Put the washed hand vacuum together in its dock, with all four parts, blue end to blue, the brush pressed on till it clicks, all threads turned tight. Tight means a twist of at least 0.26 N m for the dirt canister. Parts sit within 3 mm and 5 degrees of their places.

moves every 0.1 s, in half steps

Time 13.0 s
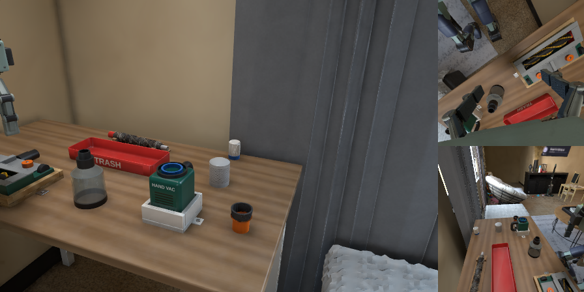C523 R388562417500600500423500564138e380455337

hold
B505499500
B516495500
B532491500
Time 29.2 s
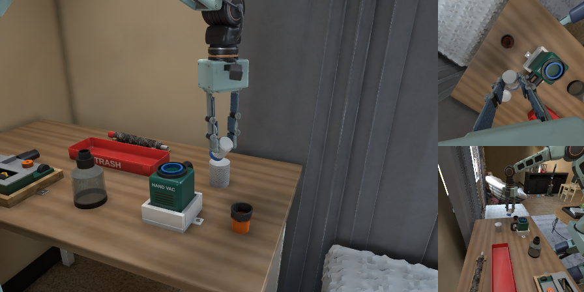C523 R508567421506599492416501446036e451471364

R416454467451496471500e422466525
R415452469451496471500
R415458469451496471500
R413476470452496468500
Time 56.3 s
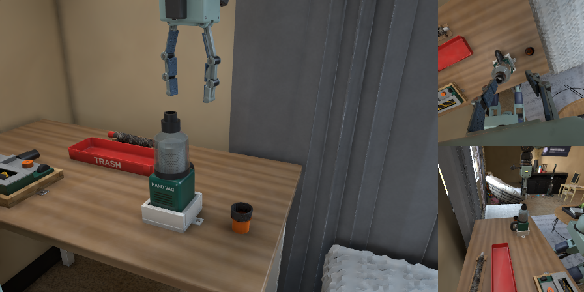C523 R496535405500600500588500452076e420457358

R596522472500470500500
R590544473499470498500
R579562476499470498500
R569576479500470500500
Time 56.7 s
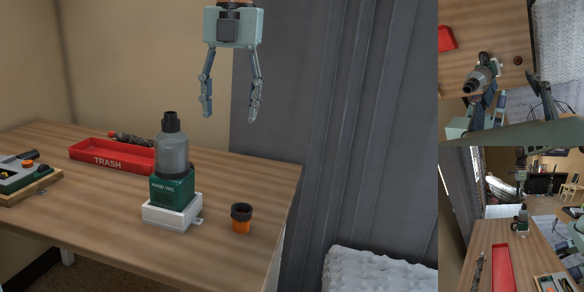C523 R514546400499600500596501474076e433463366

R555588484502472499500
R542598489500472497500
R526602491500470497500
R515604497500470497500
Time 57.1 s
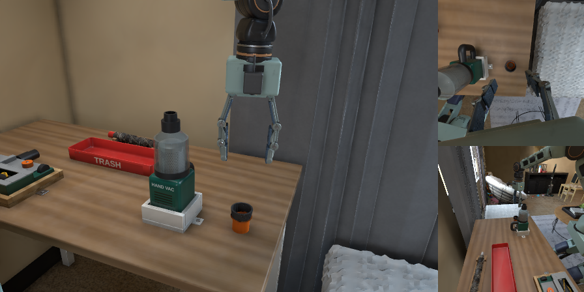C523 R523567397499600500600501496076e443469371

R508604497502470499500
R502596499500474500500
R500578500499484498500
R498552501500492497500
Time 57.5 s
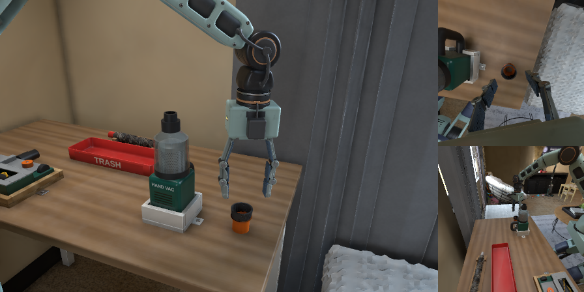C523 R523585397500600500599501511076e449474374

R500526500
hold
hold
hold
hold
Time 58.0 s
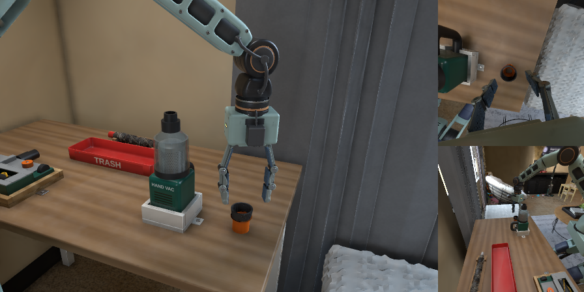C523 R523588397500600500599500513076e450475374

R495524506
R492548509
R492556509
R496546505
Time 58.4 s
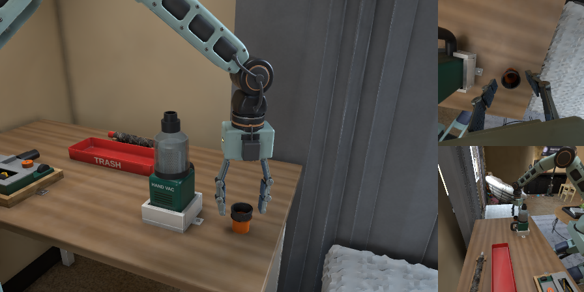C523 R522597399500600500599500513076e452478377

R500528503
hold
hold
hold
R498500501500500500460
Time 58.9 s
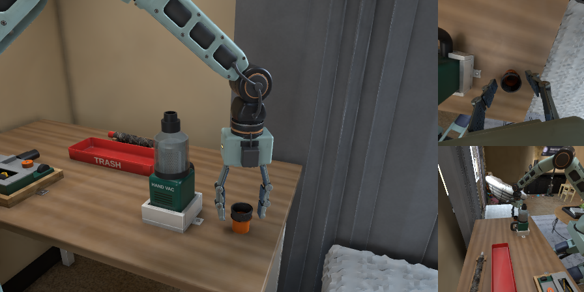C523 R522600399500600500599500513076e453479378

R498500501500500500460
R500500500500500500460
hold
hold
hold
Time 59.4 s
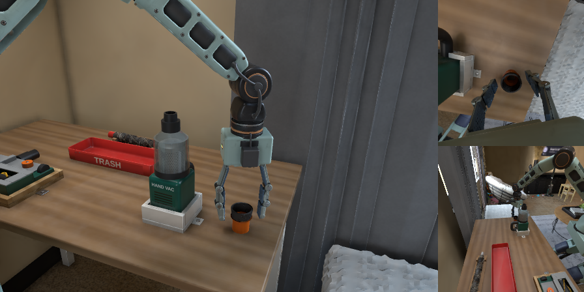C523 R522600399500600500599500513076e453479378

hold
R500500500500500500462
hold
hold
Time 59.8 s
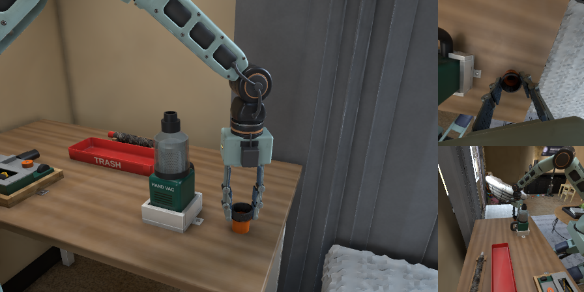C523 R522600399500600500599500513046e453479378

hold
hold
hold
hold
R500496500
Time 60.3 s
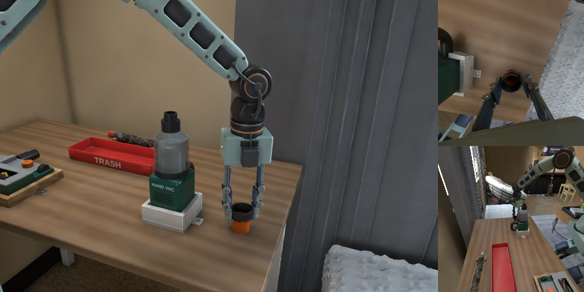C523 R522600399500600500599500513045e453479378

R500472500500496500500
R500442500500494500500
R500414500500488500500
R500398500498480501500
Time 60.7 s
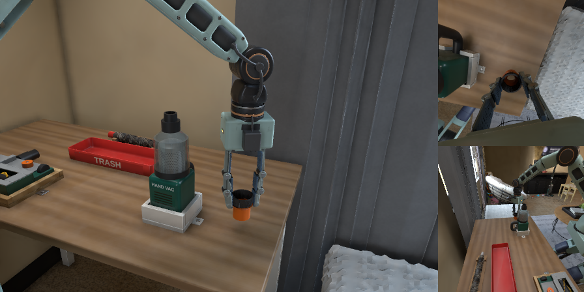C523 R522588399501600500598499518045e449475375

R493392500498478501500
R488394504498478501500
R479396505500478500500
R472398509501478502500
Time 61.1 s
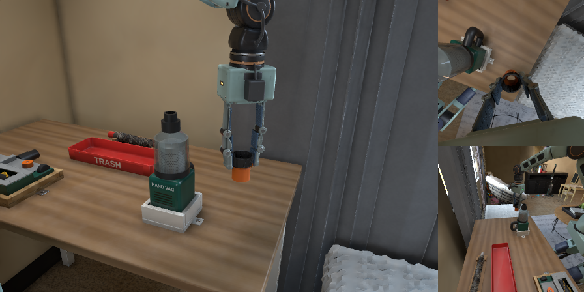C523 R519565400501600500594499534045e441467369

R460402510500480503500
R452408513498480501500
R442412516500478500500
R434418519500478500500
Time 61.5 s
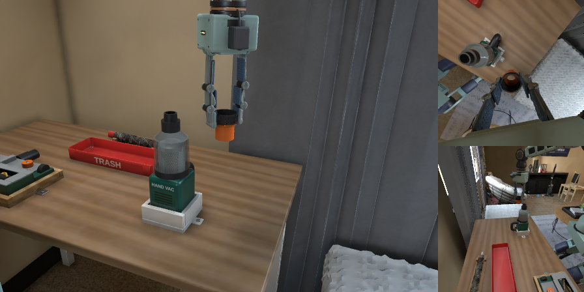C523 R509544402501600500587499549045e431461362

R427428522498478501500
R419434522498478501500
R414448521500480503500
R415466523500480503500
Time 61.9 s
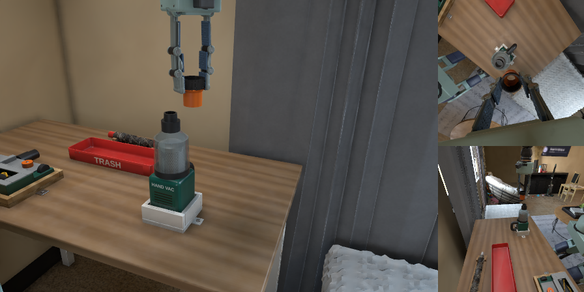C523 R491530407501600500578500562045e421456355

R442502516501486502500
R473534507501492502500
R494532502
hold
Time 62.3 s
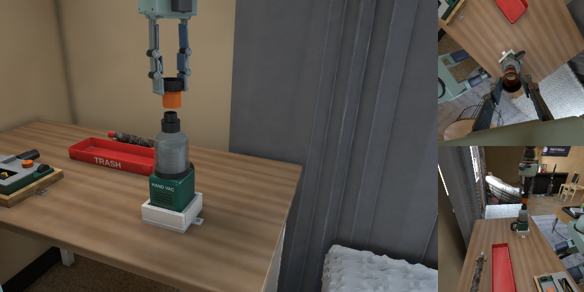C523 R483533409500600500573500568045e417455352

hold
hold
R498514501
R494528502
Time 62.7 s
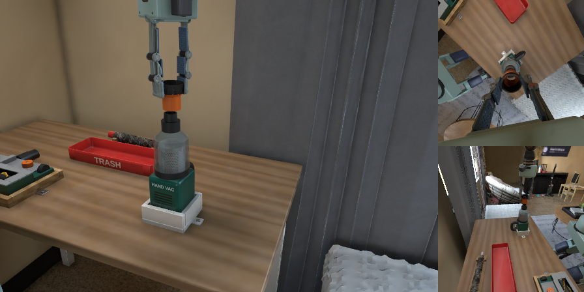C523 R483535409500600500573500568045e417455352

R494532502
R497526500
R499524498
R500522500
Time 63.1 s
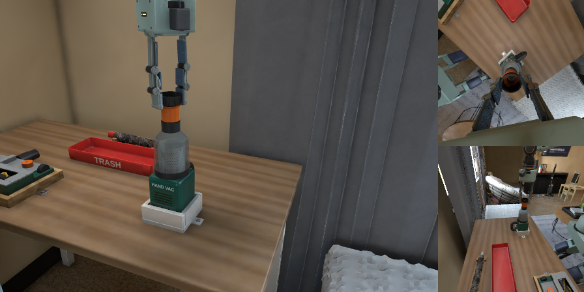C523 R482540409500600501573499568045e417455352

R500524500
R500532500
R500532500498500501500
R502532499
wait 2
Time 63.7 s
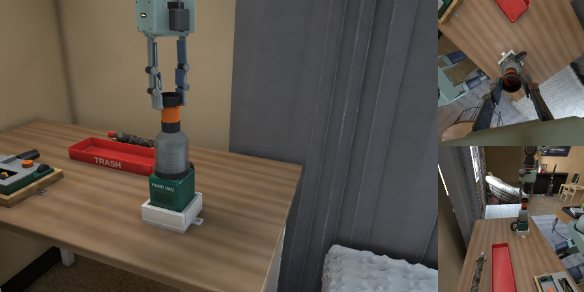C523 R482540409500600501573499568045e417455353

R500520500
R500510500
R502502499
R502498499
hold
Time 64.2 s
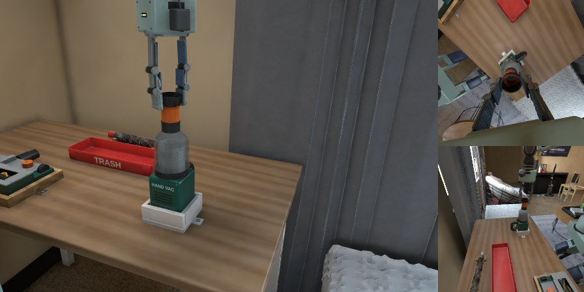C523 R482540409500600500573500568045e417455352

hold
R500496500500500500517
hold
R500498500
hold
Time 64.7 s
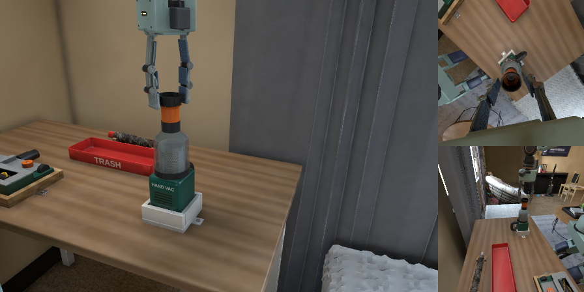C523 R482540409500600500573500568062e417455352

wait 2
R500500500
hold
R500484500
R500458500
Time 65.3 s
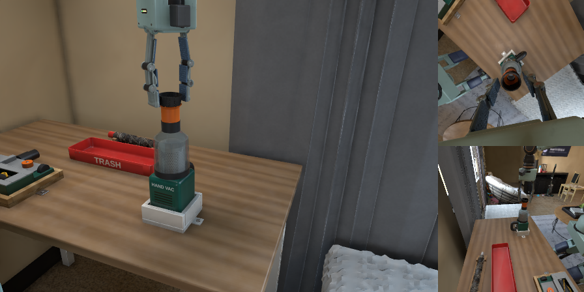C523 R482537409500600500573500568062e417455352

R495430504
R486416515
R469424533
R448452554
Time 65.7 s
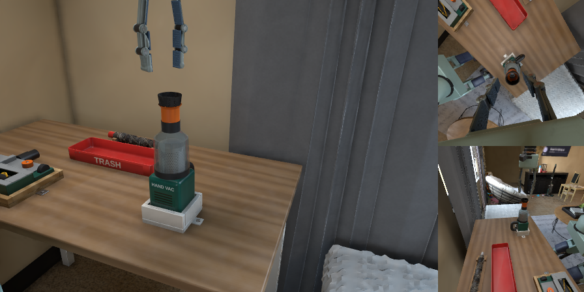C523 R479522413500600501573500568062e416455352

R442476560
R449488552
R469494533
R486498515
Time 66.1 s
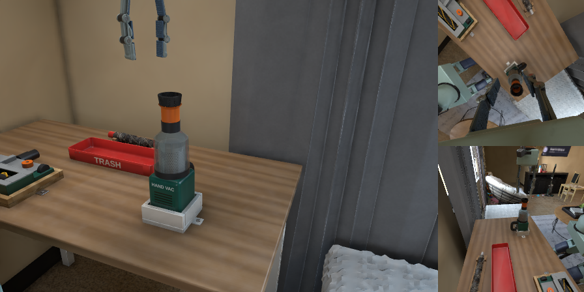C523 R469518424500600500573500568062e415455354

hold
hold
hold
hold
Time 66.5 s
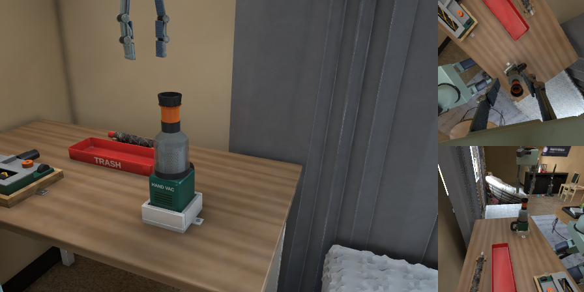C523 R469519424500600500573500568062e415455355

hold
hold
hold
hold
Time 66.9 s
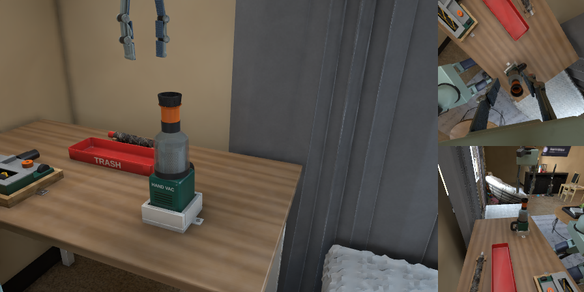C523 R469519424500600500573500568062e415455355

done
